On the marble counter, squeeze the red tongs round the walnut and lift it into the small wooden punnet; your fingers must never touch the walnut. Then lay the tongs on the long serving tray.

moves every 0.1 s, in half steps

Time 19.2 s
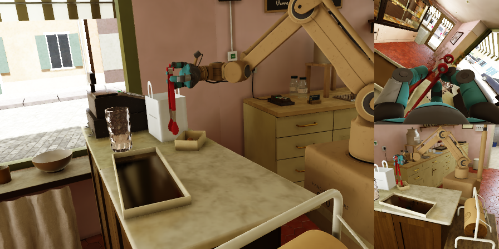C515 R477527534412500453453490588024t500471620i517510615m483510616e595477500

R408498438497500499500
R410500439
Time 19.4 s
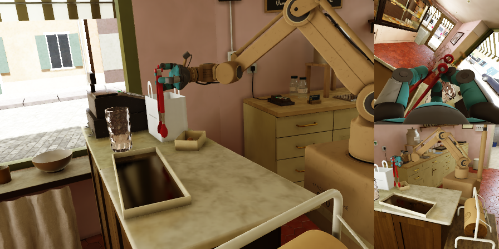C515 R467527527412500453453490588024t500471620i517510615m483510616e590479498

R413502442
R421506448498502501500
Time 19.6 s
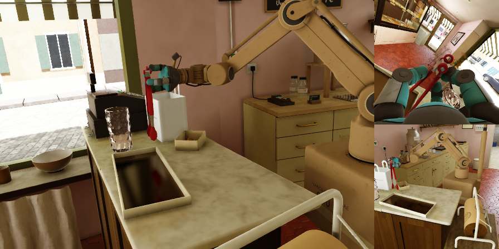C515 R457528521412500453453491588024t500471620i517510615m483510616e586482496

R437510458
R458518472
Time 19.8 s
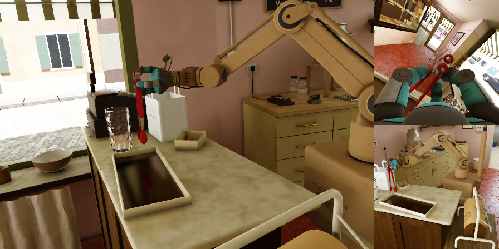C515 R449529516412499453453491588024t500471620i517510615m483510616e582485495

R477526484
R491528494
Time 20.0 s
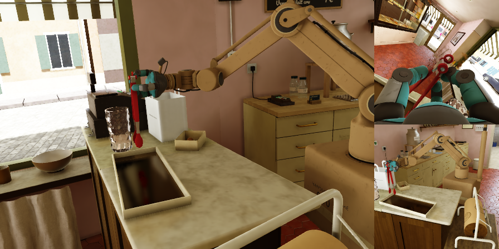C515 R447532514412499453453491588024t500471620i517510615m483510616e579487495

R499524498
R501516502
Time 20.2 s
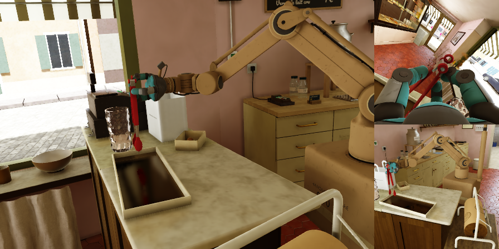C515 R446534514412499453454491588024t500471620i517510615m483510616e578488495

R500510500
hold
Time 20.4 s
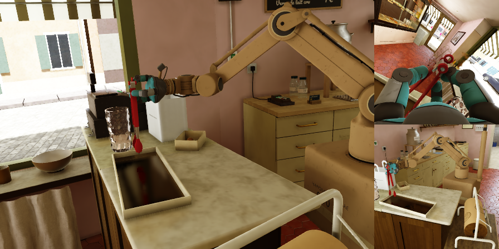C515 R446536514412499453454491588024t500471620i517510615m483510616e578489495

R502500499
hold
hold
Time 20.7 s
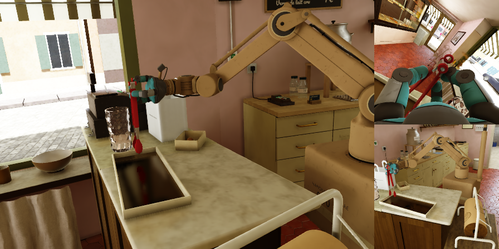C515 R446536514412499453454491588024t500471620i517510615m483510616e578489495

R501502502
R502504499
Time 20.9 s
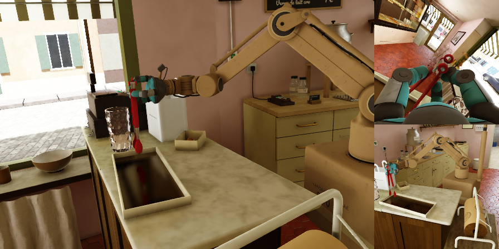C515 R446536514412499453454491588024t500471620i517510615m483510616e577489495

R502510499502502499500
R502516499
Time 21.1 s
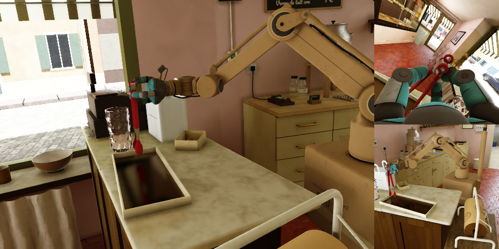C515 R446537514411500454454491588024t500471620i517510615m483510616e577489495

R499520498502502499500
R496524498504500495500
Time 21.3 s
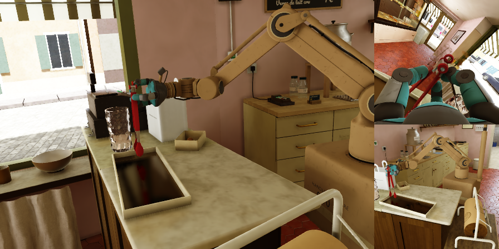C515 R446540514411500454455491589024t500471620i517510615m483510616e577490496

R487522492508496490500
R477516484511490488500
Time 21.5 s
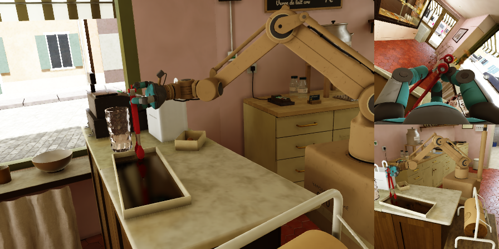C515 R445542513412504453453490588024t500471620i517510615m483510616e576491496

R468510473515480483500
R461508461519472478500
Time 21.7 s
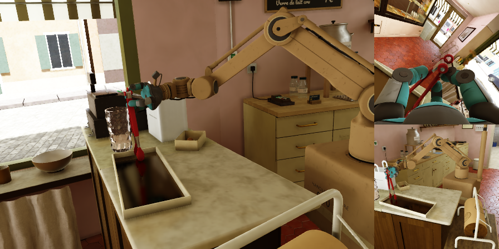C515 R441544510416512448446488584024t500471620i517510615m483510616e574493495

R462508446525466476500
R467510434530462476500
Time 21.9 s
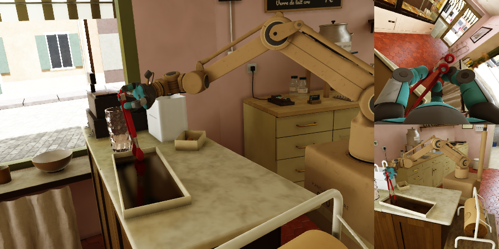C515 R437544504424524439435486575024t500472619i517510616m483510616e570496495

R473516422534460478500
R483522415536460482500
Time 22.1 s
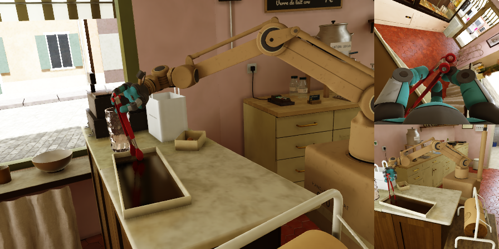C515 R434546496437538433424483562024t500472619i518510616m483510616e566501493

R497526411537460483500
R509532411538460485500
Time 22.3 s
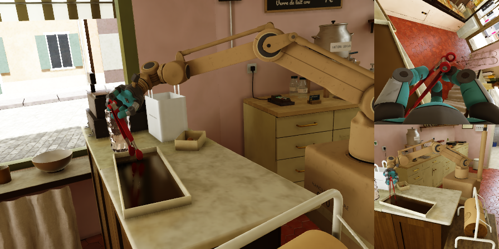C515 R434549486450551430414481548024t500472619i518510616m483510616e563504489

R517538413539460487500
R524540415539460487500
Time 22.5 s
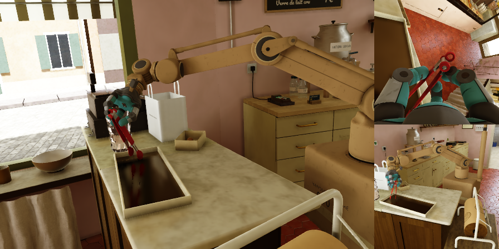C515 R436553477463564432407479531024t500472619i518510616m483510616e560507485

R533546422539462487500
R540550426537462488500
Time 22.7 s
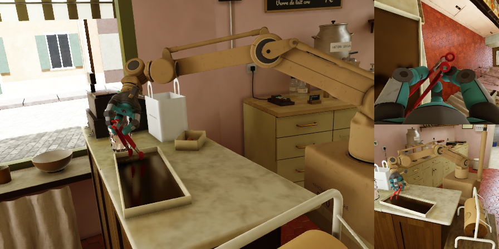C515 R439558468476575438403480514024t500472619i518510616m483510616e559507480

R546554435538460489500
R549558447540460488500i499500500
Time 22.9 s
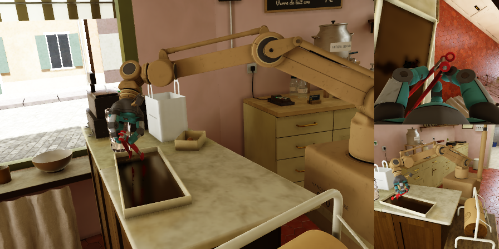C515 R444565461487584447402483496025t500472619i518510616m483510616e558506475

R554562458540462488500
R556566469540462491500
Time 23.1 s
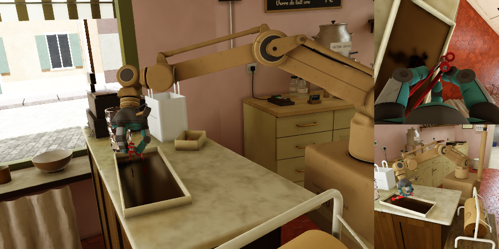C515 R450572456498591459403489480025t500472619i518510616m483510616e558505470

R554570477541466493500
R547574484543472493500
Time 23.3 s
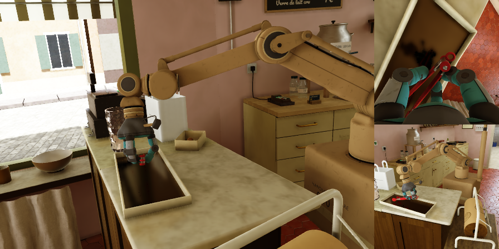C515 R456579454504596474406495466025t500472619i518510616m482510616e559503465

R527570487540484496500
R510562489535494499500
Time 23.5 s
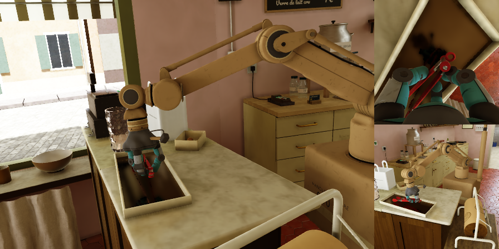C515 R459587452507599489409502459025t500472619i518510616m482510617e559503461

R500544493524500501500
R500526496514500500500
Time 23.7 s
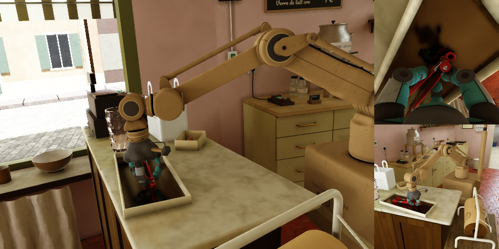C515 R459593451507600499409506459025t500472619i518510616m482510617e558506458

R500510500507500500500
R500502500
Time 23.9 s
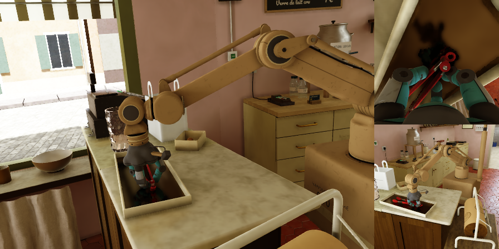C515 R459594451507600503409507459025t500472619i518510616m482510617e558507458

R500500500
hold
Rt500504498
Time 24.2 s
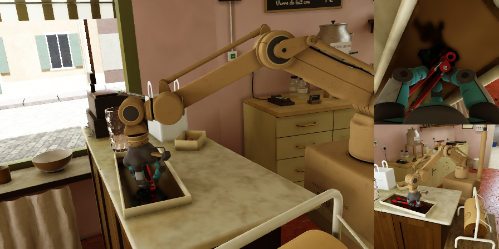C515 R459595451507600503409507459025t500472619i518510616m482510617e557507457

R502498499t500502500m501500500
Rt500499500i501500500m499500500
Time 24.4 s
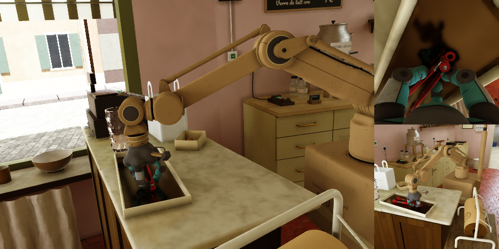C515 R459594451507600503409507459026t500471620i518510616m482510617e557507457

R502498499
R501498497t500501499i501501500m499501500
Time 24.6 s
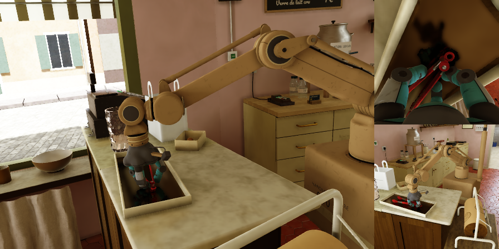C515 R459594451507600503409507459028t500469620i518511616m481511617e558507457

R502498496t500501499i502501500
R503496498t500499499i503502500m497502500
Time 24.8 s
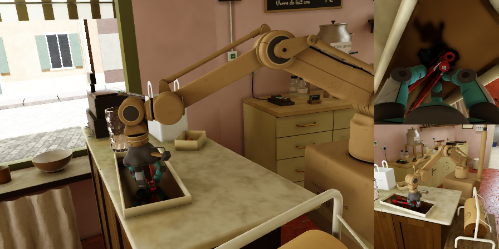C515 R459594450507600503409507459029t500469620i519511616m481511617e558506457

R502492499t500494499i510506502m491505501
R500488500t500490499i514508502m485509501
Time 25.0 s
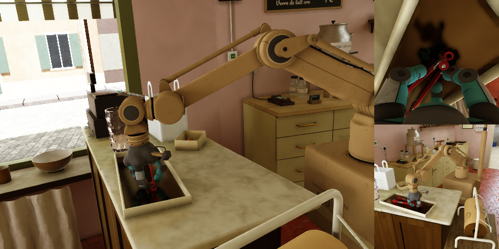C515 R460594450507600503409507459035t500467619i522513617m478513617e558506457

R500480500i512507503m487508502
R501468502t500496501m492505502
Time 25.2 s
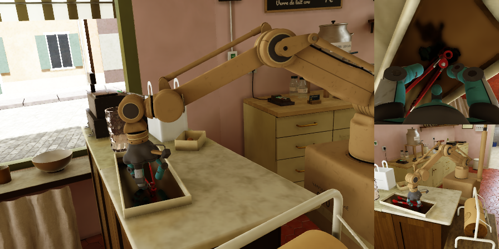C515 R460592450507600503409507459052t500460619i530517618m470518618e558505457

R506450501t500500501
R510436501
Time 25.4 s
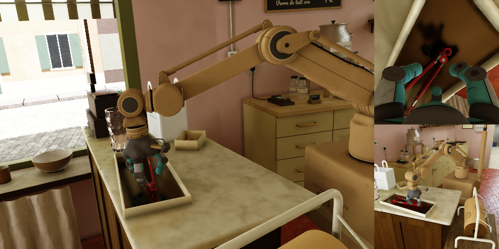C515 R460587450507600503409507459057t500459620i533519619m467519619e560503457

R523426502t500501500
R537420502
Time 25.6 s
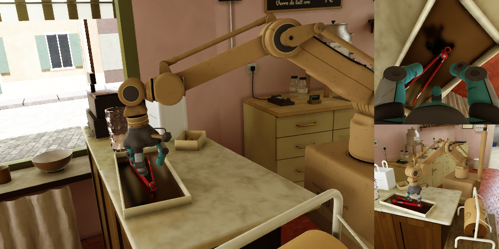C515 R462579451507600503409507459057t500460620i533519620m466519620e563498458

R544426502
R544438502
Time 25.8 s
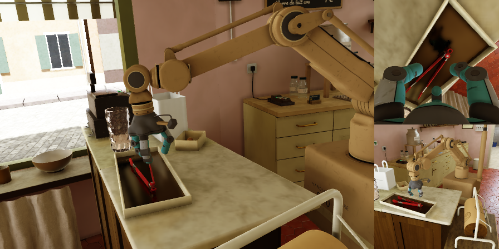C515 R467570451506600503409507459057t500460620i533519620m466519620e568491458

R534458502
R523474502
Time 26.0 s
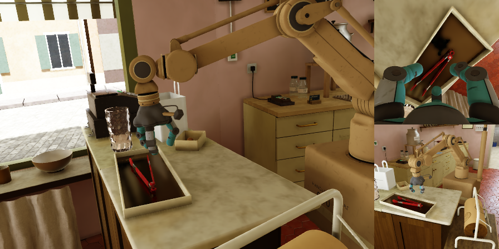C515 R471565451506600503409507459057t500460620i533519620m466519620e572486458

hold
hold
